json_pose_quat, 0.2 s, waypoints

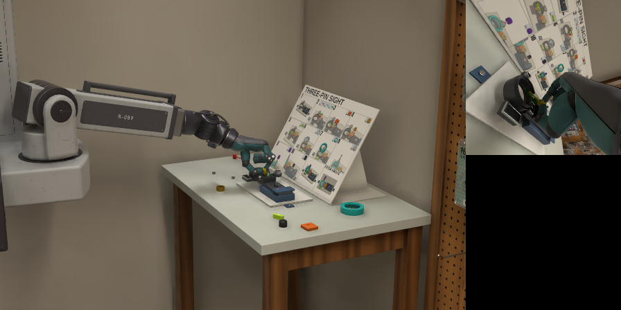R 672 77 59, 30 -43 -85, 95 6 30, 0, tips 18 38 104, 19 56 103, 7 32 73, -8 29 67, -17 31 59. Base. Camera -84 -1946 733, 30 91 -28, 95 -31 0
{"arm": {"position": [0.672, 0.077, 0.059], "rotation": [0.266, 0.683, 0.679, -0.048], "gripper": 0.000, "thumb": [0.018, 0.038, 0.104], "index": [0.019, 0.056, 0.103], "middle": [0.007, 0.032, 0.073], "ring": [-0.008, 0.029, 0.067], "little": [-0.017, 0.031, 0.059]}, "base": [0.000, 0.000, 0.000]}

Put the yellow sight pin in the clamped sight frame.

{"arm": {"position": [0.673, 0.076, 0.055], "rotation": [0.264, 0.699, 0.663, -0.050], "thumb": [0.018, 0.040, 0.102], "index": [0.020, 0.053, 0.101], "middle": [0.006, 0.032, 0.074], "ring": [-0.008, 0.029, 0.065], "little": [-0.016, 0.031, 0.060]}}
